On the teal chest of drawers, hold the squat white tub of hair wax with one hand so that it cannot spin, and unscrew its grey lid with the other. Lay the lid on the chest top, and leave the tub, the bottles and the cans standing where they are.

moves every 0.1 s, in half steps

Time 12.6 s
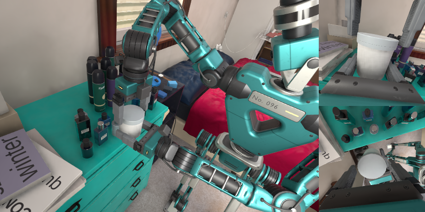C537 R494593354500600500565500576093e509526425 L489607357414500550550500586076e606615306

R500500500500500500500
hold
hold
hold
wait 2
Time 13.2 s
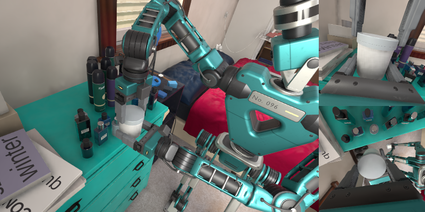C537 R494593354500600500565500576078e509526425 L489607357414500550550500586076e606615306

R500500500500480500500
R500500500500458500500
R502500500500432500500
R502498500500412500500
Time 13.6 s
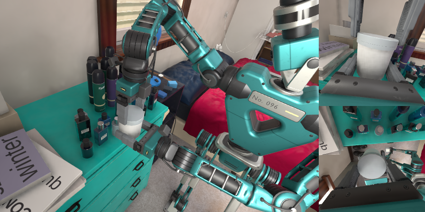C537 R494593354500600500549500587078e508528426 L489607356413499549549501587076e606615306

R502498500500400500500
R500498500500394500500e483530506
R500500500500392500500
R498500500500392500500
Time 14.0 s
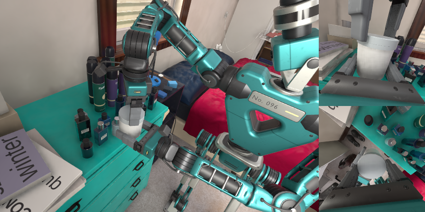C537 R494593354500600500465500594078e504534426 L489607357413500550550500587076e606615306

R500498500500390502500
R500498500498390502500
R500500500498392500500
R498500498500392500500e490520502
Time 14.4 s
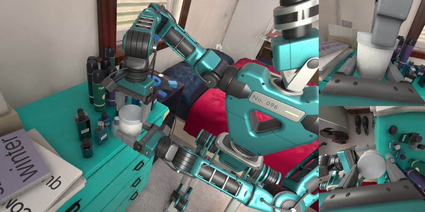C537 R494592354500600500407500537078e502537427 L489607357413500550550500587076e606615306

R500500498500392502500
R500500500498390502500
R500498500498390500500
R500498500500392500500
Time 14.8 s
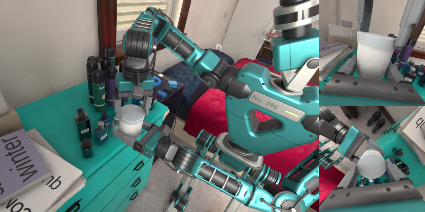C537 R494592354500600500406500465078e501541427 L489607357413500550550501587076e606615306

R500500498500392502500e492516500
R500500500498390500500
R498500500498390500500
R500498498498392500500
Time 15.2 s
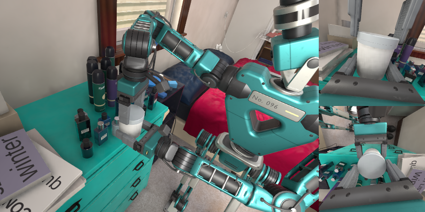C537 R494592354500600500472500404078e500543427 L489607357413500550550501587076e606615306

R500498498500392500500
R500500500498392500500
R500500500498390500500e496514501
R500500500498392500500
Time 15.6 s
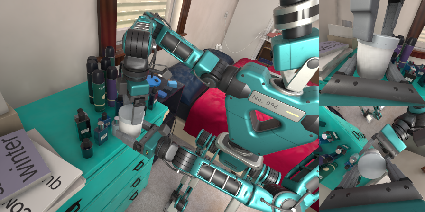C537 R494592354500600500542500409078e499545427 L489607357413500550550501587076e606615306

R500498498500406500500
R500498500500426500500
R502492500500456500500
R500488500
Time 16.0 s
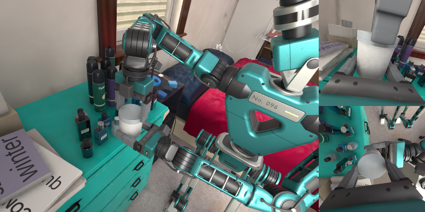C537 R494591354500600500589500454078e499546427 L489607357414500550550500586076e606615306

R500490500
hold
hold
hold
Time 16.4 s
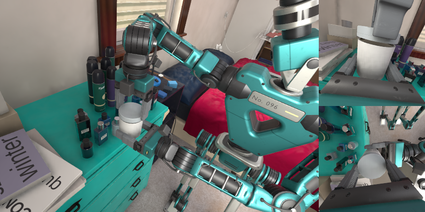C537 R494590354500600500589500455078e499545426 L489607357414500550550500586076e606615306

R500500500500546500500
R500496500500586500500e500498502
R496480501498568500500
R487466505500534500500
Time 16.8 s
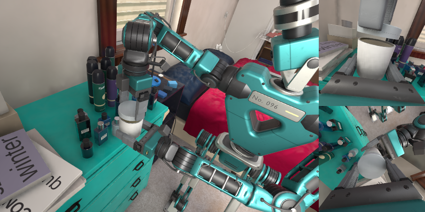C537 R493587354500600500561500421078e499544427 L489607357414500550550500586076e606615306

R470460512500526500500
R453464518500530500500
R440476527500534500500
R435490530500536500500
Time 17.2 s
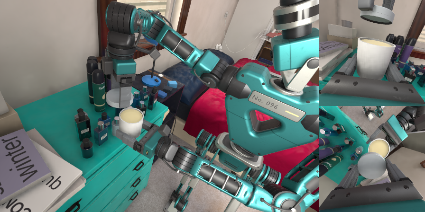C537 R484581358500600500544499410078e500543428 L489607357414500550550500586076e606615306

R433504532500538500500
R432516535502538502500
R434524534500536502500
R434530536500536502500
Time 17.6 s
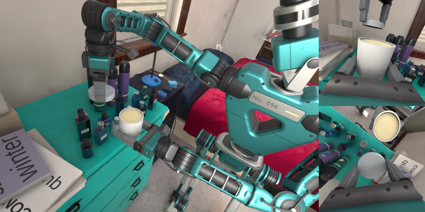C537 R467584366500600500513500401078e500546430 L489607357414500550550500586076e606615306

R433532540500538500500e495522507
R431532543500536500500e495524505
R430532545500536502500
R430528547500538502500
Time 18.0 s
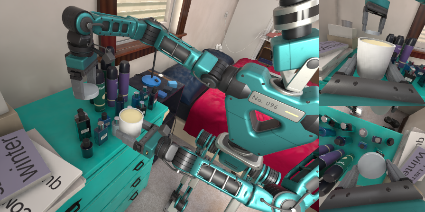C537 R451592376500600500484500401078e499550431 L489607357414500550550500586076e606615306

R431526551500538500500
R431526551500536500500
R436532548500536502500
R445536542500536502500
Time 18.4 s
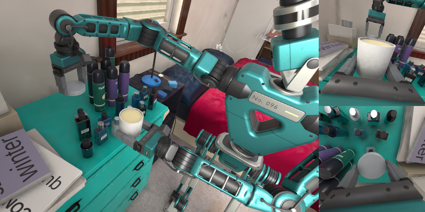C537 R438597385501600499460500409078e497551428 L489607357414500550550500586076e606615306

R454544536502536502500
R459550531502538502500
R466558525500538500500
R475564519498536500500
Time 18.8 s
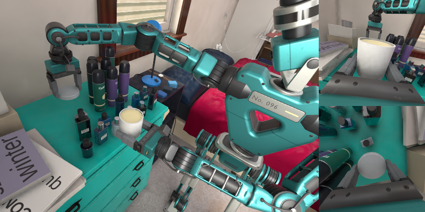C537 R428610393501600500432500426078e495554424 L489607357414500550550500586076e606615306

R482570514500536502500
R486576511500536502500
R491576506500534500500
R495572505500532500500e494510481
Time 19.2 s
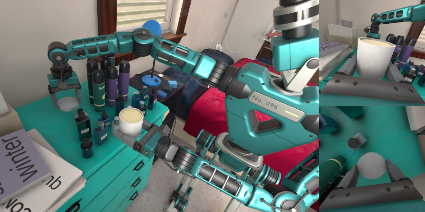C537 R426627395500600500415500447078e494559421 L489607357414500550550500586076e606615306

R496566503498522500500e494508479
R498556500498512500500e494512481
R500546500e494510483
R502534500500502500511e495506485
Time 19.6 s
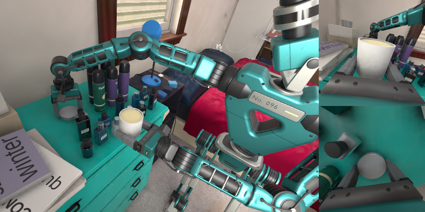C537 R425639395500600500411500455078e492561417 L489607357414500550550500586076e606615306

R500516500
hold
hold
hold
hold
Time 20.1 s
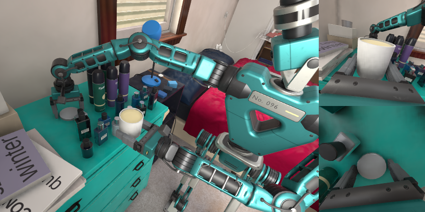C537 R425640395500600500411500455089e492561415 L489607357414500550550500586076e606615306

hold
hold
R500470498500502500500
R502436498498508502500
R509414494495518503500
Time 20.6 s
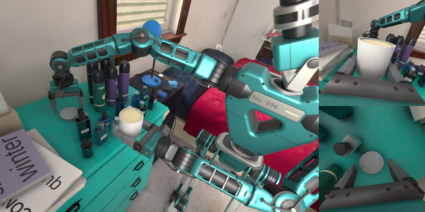C537 R425633395499600499410499457089e493558418 L489607357414500550550500586076e606615306

R516408490492528502500
R525416483490532502500
R534430479491534504500
R542442475491536504500
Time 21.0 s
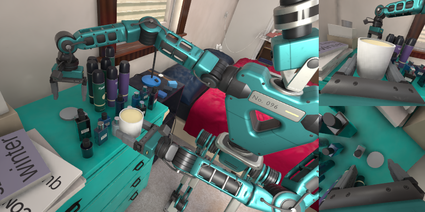C537 R432614391495600492402494483089e498549429 L489607357414500550550500586076e606615306

R547448470491536504503
R550452467489536504500
R553456469489536504500
R554456466488536502500e524494536
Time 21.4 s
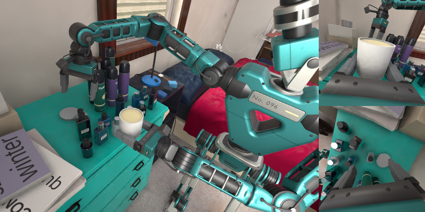C537 R444604384489598486401490511092e504547440 L489607357414500550550500586076e606615306

R556456464488538502500e526480527
R560456465491538504500e529468521
R560456465491536504500e530462516
R560458465488536502500
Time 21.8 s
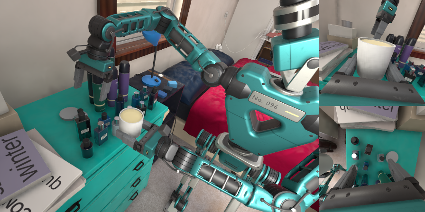C537 R457594376481597483409489539092e510541445 L489607357414500550550500586076e606615306

R560458465488536502500
R562460465488536502500
R564462462488536502500
R562466463491536504500
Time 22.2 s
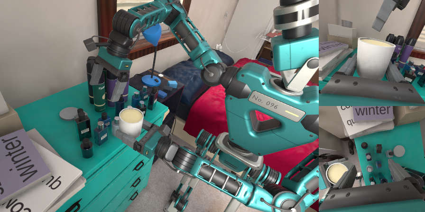C537 R471585369473594481423491564092e517532446 L489607357414500550550500586076e606615306

R562472463491536504500
R564480462488536502500
R562488463488536502500
R560500463488536502500e513468473
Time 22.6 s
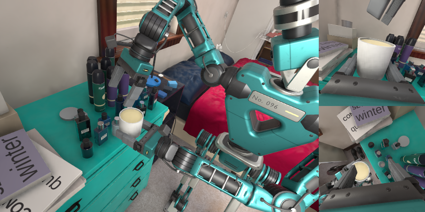C537 R485582360465592483444494583092e523521441 L489607357414500550550500586076e606615306

R556514464490534502500e494484471
R543526469490530502500e485492468
R532536475493526504500e479498470
R517546484494518501500e478502472
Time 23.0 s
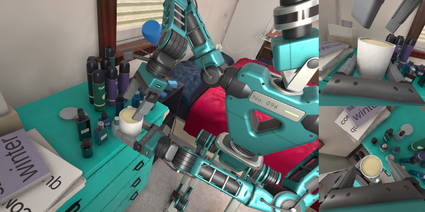C537 R493588354459590485463498593092e521518434 L489607357414500550550500586076e606615306

R502552491496510501500e481504477
R495548497498504500500
R495538497
R498522498
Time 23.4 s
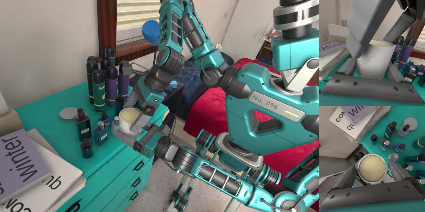C537 R493598353459590485466499594092e517519429 L489607357414500550550500586076e606615306

hold
hold
R500498500500500500468
hold
hold
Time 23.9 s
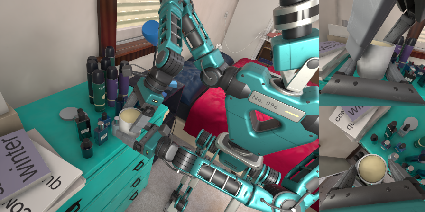C537 R493598353459590485466500594087e517519429 L489607357414500550550500586076e606615306

hold
hold
R500500500
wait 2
L500500500500500500518
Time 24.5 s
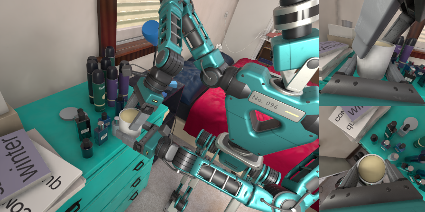C537 R493598353459590485466499594073e517519429 L489607357413500550550500587076e606615306

hold
hold
L500500500
hold
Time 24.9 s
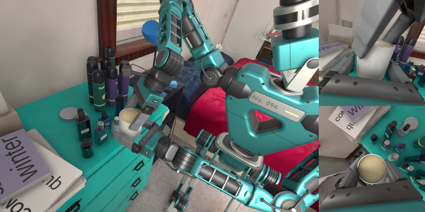C537 R493598353459590485466500594073e517519429 L489607357413500550550500587094e606615306

hold
R491492506500502500500 L513500493
R473478516 L536500478
R452468532500508500500 L558500465e549516453
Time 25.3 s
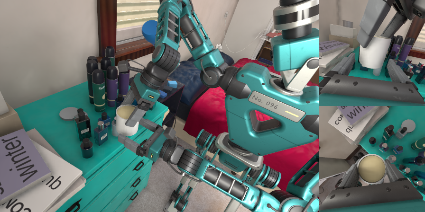C537 R488595356459590486467500594073e517520432 L495607353413500550550500587094e609616302

R433470551500518500500 L567498460e564534464
R423476561500522500500 L568500461
R417484564500524500500 L560500465
R413488565500524502500 L549500471
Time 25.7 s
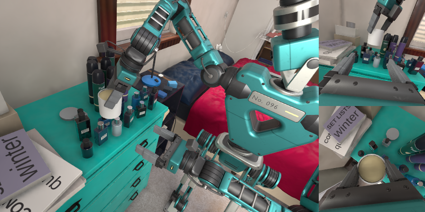C537 R473591367458590491481500598073e518525440 L507607346413500550550500587094e623622294

R411494565500524502500 L536500478
R411498563502524502500 L524498487
R408500560502526502500 L511500496
R408504558500526502500
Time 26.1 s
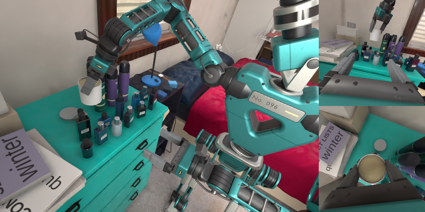C537 R451590382457590501502500600073e516529442 L513607343413500550550500587094e629623292

R408512558500524502500
R410518557500524502500
R414524559500526500500
R419528564500526500500
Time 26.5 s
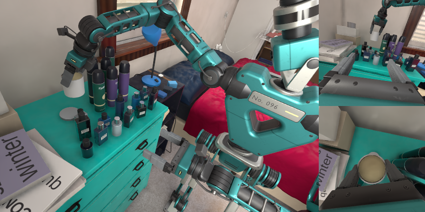C537 R431595395458590509521500598073e510534439 L513607343413500550550500587094e629623292

R424534569500524502500
R429540570500524502500
R433544571500524502500
R441548569500524502500
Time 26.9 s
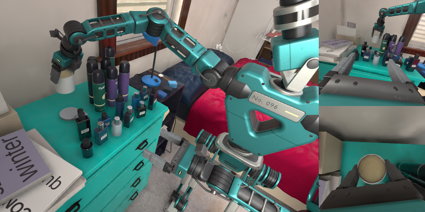C537 R416604411460590517539500592073e504542435 L513607343413500550550500587094e629623292

R446550566500522502500
R457552558500520502500
R468552543500518502500
R481554524500514502500
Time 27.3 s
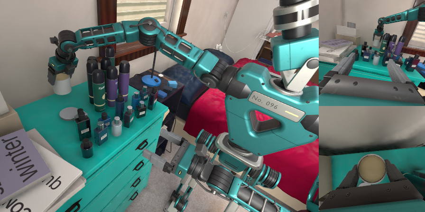C537 R408614422462590522551500586073e498550430 L513607343413500550550500587094e629623292

R491556508
R498552500
R500540500500500500500
R500524500500500500517
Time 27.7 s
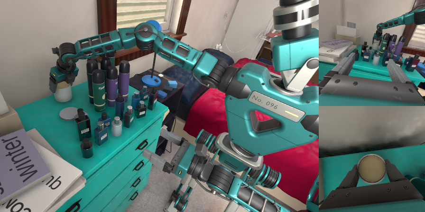C537 R407626423463590524553500585073e496555427 L513607343413500550550500587094e629623292

R500510500
hold
hold
hold
hold
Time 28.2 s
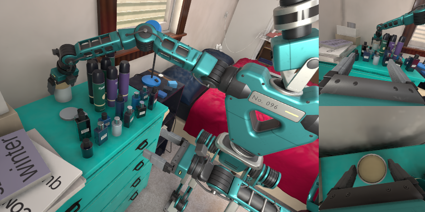C537 R407627423463590524553500585090e496555427 L513607343413500550550500587094e629623292

hold
hold
R500472500
R502440500
R509416494500494500500
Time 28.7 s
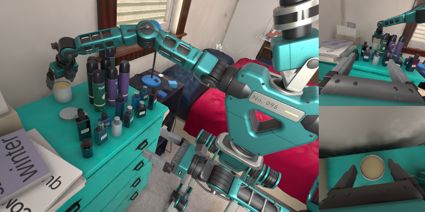C537 R407620423462590523553500585090e497553428 L513607343413500550550500587094e629623292

R516406490500488500500
R525402491502486502500
R535404491502486502503e538448535
R545412493500486502500e545446540
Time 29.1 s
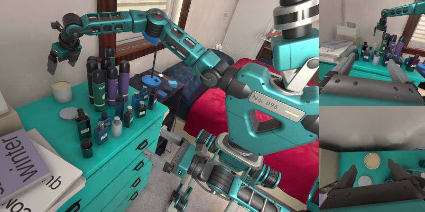C537 R413600421459589520544500590090e504543435 L513607343414500550550500586094e629623292

R552420495500486502500
R551434498500488502500 L500500500
R542444497500490500504
R532454497500492500500
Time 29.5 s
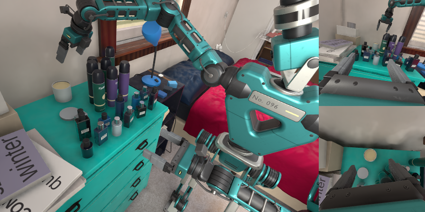C537 R424583420456588516535500594094e514534444 L513607343413500550550500587094e629623292

R522466497500494500500
R512482500
hold
hold
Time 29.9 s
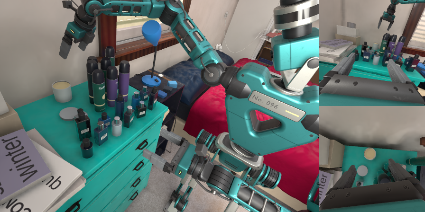C537 R426580420456588515533500594094e517531445 L513607343413500550550500587094e629623292

hold
hold
hold
hold
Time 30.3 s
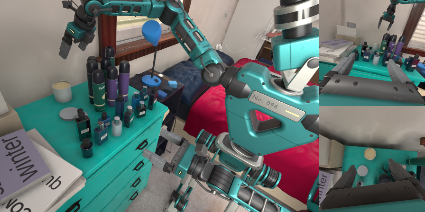C537 R426580420456588515533500594094e516531445 L513607343413500550550500587094e629623292

hold
hold
hold
hold
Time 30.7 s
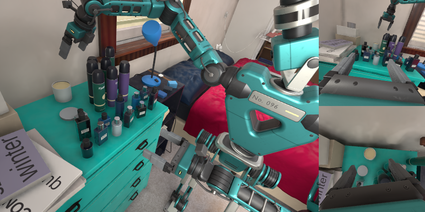C537 R426580420456588515533500594094e516531445 L513607343413500550550500587094e629623292

done
